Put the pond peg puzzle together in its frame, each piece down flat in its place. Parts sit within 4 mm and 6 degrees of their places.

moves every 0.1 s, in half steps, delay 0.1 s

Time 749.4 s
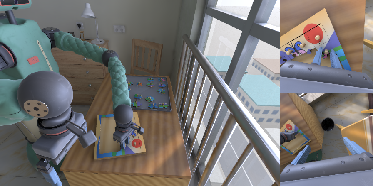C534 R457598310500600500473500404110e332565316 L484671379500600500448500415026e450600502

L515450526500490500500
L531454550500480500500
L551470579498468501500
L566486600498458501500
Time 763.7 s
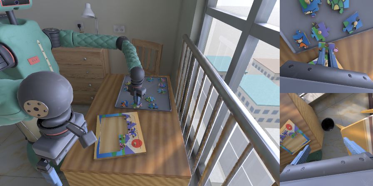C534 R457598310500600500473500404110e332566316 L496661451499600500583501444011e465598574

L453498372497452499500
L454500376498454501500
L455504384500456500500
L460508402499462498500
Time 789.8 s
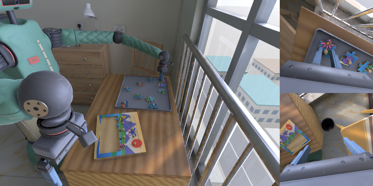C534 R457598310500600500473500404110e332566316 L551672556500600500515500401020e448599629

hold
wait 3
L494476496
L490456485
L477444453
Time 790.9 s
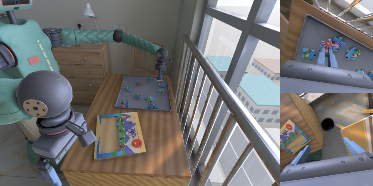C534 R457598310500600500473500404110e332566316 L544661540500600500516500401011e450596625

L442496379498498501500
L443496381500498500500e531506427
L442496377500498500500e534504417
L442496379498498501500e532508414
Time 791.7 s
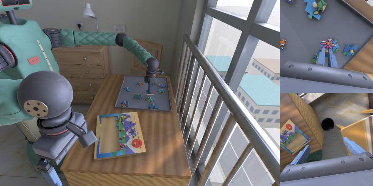C534 R457598310500600500473500404110e332566316 L520661487500600501519500402011e461597599

L443496381498498501500
L444496382
L442498379498498501500
L443498381
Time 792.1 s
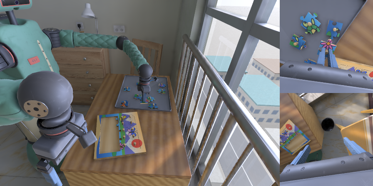C534 R457598310500600500473500404110e332566316 L508661460500600500521500402011e464598579

L443496381499498498500
L442496379499498498500
L443496381500498500500
L442496379500498500500
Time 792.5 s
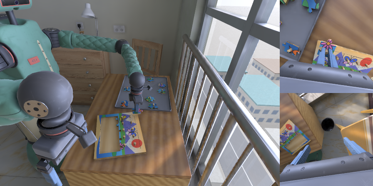C534 R457598310500600500473500404110e332566316 L496661434500600500523500403011e465599557

L442496379
L442496379497498499500
L442498379497496499500
L443502381
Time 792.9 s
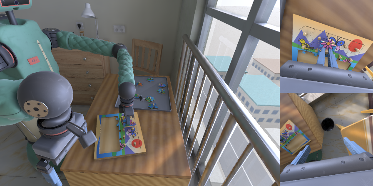C534 R457598310500600500473500404110e332566316 L484661407500600501524501403011e462600532

L446506388
L456508406
L465506430499498498500
L481504463
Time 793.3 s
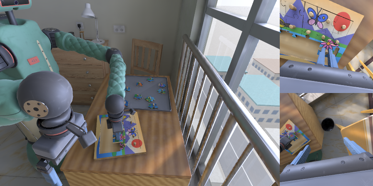C534 R457598310500600500473500404110e332566316 L473663383500600500525500403011e454600509

L490500485
L497498497498500501500
hold
hold
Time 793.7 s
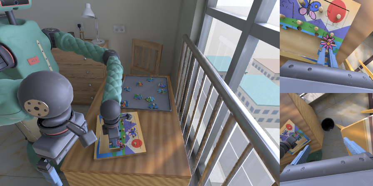C534 R457598311500600500473500404110e332566316 L471664377500600500526500403011e451601503

L498500501
L498508501
L496516501500502500500
L497518503
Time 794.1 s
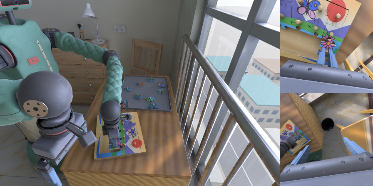C534 R457598310500600500473500404110e332566316 L471665377500600500526500403011e451601503

L497516503
L499508503
L499502503
hold
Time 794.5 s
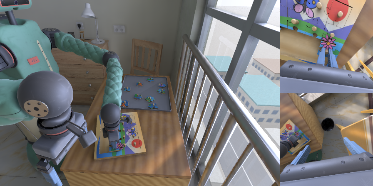C534 R457598310500600500473500404110e332566316 L471669377500600500525500403011e451603503

hold
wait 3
L499500503
L499504503
L499506503
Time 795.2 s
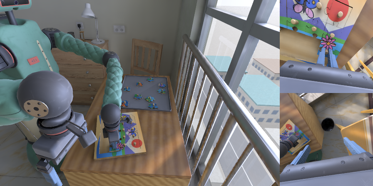C534 R457598310500600500473500404110e332566316 L471669377500600500525500403011e451603503

L499506503
hold
hold
L499496503
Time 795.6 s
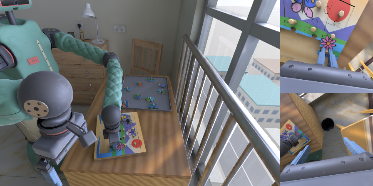C534 R457598310500600500473500404110e332566316 L471671377500600500525500403011e450604503

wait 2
L499496503500498500500
L499496503500498500515
L499496503
hold
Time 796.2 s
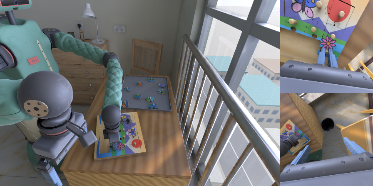C534 R457598310500600500473500404110e332566316 L471671377500600500526500403011e450604503

hold
L499494503
L499476503
L501458508
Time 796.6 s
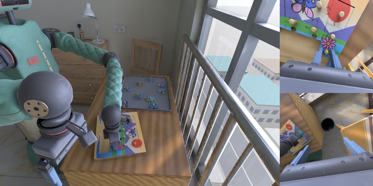C534 R457598310500600500473500404110e332566316 L471671377500600500526500403026e450604503

L513450527
L525456552
L543472580
L556486600
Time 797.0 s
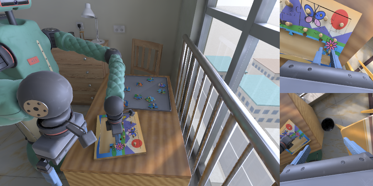C534 R457598310500600500473500404110e332566316 L475662384500600500526500403026e454600508

L562494611
L563496613
L563496613
L560496612
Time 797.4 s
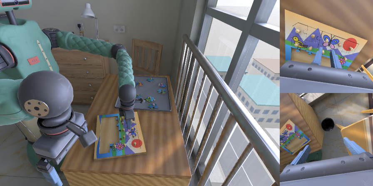C534 R457598311500600500473500404110e332566316 L488661407500600500526500403026e461599530

L561496613
L562498611
L563498613
L562498611
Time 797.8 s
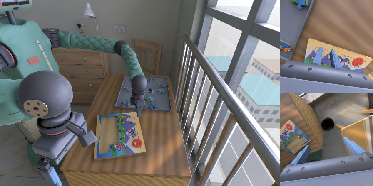C534 R457598310500600500473500404110e332566316 L502661431500600500526500403026e465598551

L563496613
L559496610
L559496610
L559498610
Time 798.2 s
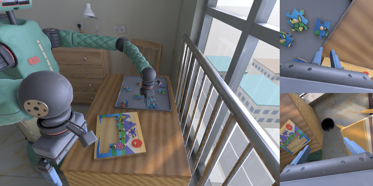C534 R457598311500600500473500404110e332566316 L516661455500600500526500403026e465598570

L562498611
L564498615
L563498613
L562500611
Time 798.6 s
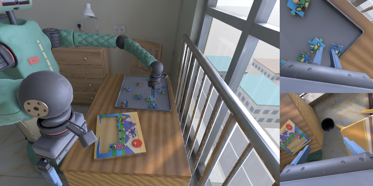C534 R457598311500600500473500404110e332566316 L529661479500600500526500403026e463597586

L562506611
L558512606
L551514594
L541514576
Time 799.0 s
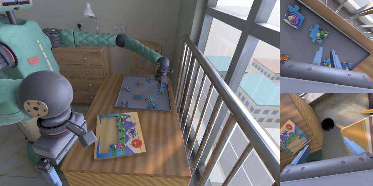C534 R457598310500600500473500404110e332566316 L543664502500600500526500403026e461598598

L525510550
L510504526
L504500509
hold
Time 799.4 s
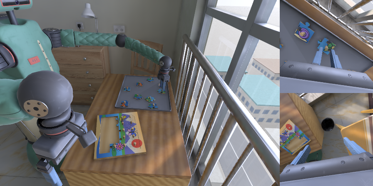C534 R457598310500600500473500404110e332566316 L548666511500600500526500403026e459599603

L499498503
hold
hold
hold
L498504501
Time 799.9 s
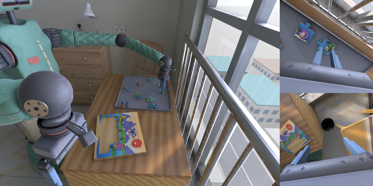C534 R457598311500600500473500404110e332566316 L548666511500600500526500403026e459599603

L498516501
L499524503
L499522503
L498516501
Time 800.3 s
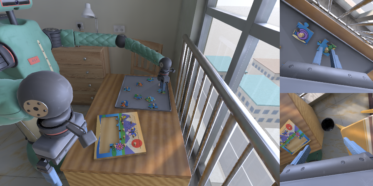C534 R457598310500600500473500404110e332566316 L548669511500600500526500403026e459600602

L498508501
L498504501500502500475
hold
hold
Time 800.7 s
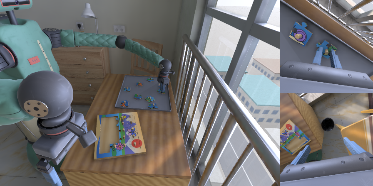C534 R457598310500600500473500404110e332566316 L548672511500600500526500403026e459602602

hold
hold
hold
L496476501500498500500
L493454494500492500500
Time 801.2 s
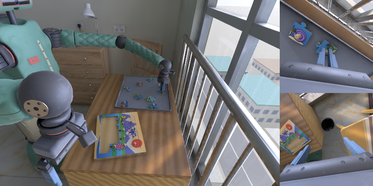C534 R457598310500600500473500404110e332566316 L548672511500600500525500403010e459602602

L477444469499472498500
L459452441500452500500
L443466417500432500500
L437484407500422500500
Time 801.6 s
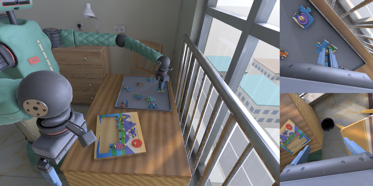C534 R457598310500600500473500404110e332566316 L542662502500600500549500413010e460598600

L430492397498414501500
L430496397498414501500
L428496396500412500500
L428498397500410500500
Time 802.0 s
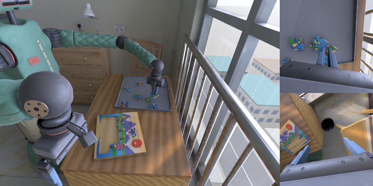C534 R457598310500600500473500404110e332566316 L527661479500600500591500459010e462599591

L427498394498410501500
L426498392498408501500
L427496394500410500500
L428496395500410500500e504512403
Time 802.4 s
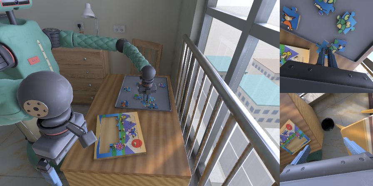C534 R457598310500600500473500404110e332566316 L512661456500600500597500524010e464602576

L426496392500408500500
L429496395499410498500
L427498394499410498500
L427496394498410501500
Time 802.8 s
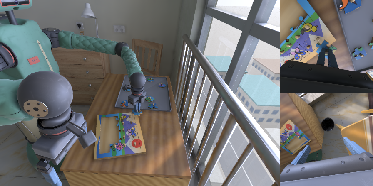C534 R457598310500600500473500404110e332566316 L497661433500600500561500579010e465604558

L426496392498410501500
L429498395500410500500
L428502397500412500500
L432506400500414500500
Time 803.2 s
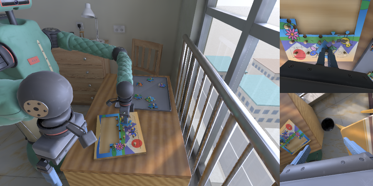C534 R457598310500600500473500404110e332566316 L481661409500600500498500600010e462607537

L442508416499428498500
L453508433499442498500
L471504460498462501500
L485502484498482501500
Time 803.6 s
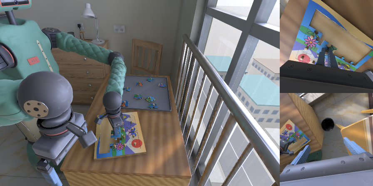C534 R457598310500600500473500404110e332566316 L470664392500600501451500587010e456610519

L495498498
hold
L498496501500500500500
hold
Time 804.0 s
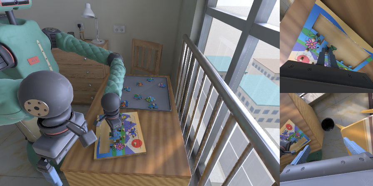C534 R457598311500600500473500404110e332566316 L469664390500600500447500585010e456610517

hold
L499506503
L499516503
L499518503
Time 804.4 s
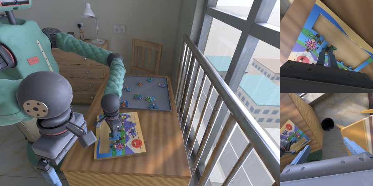C534 R457598310500600500473500404110e332566316 L469665390500600500447500585010e455611517

L499514503
L499510503
L499504503
L499500503
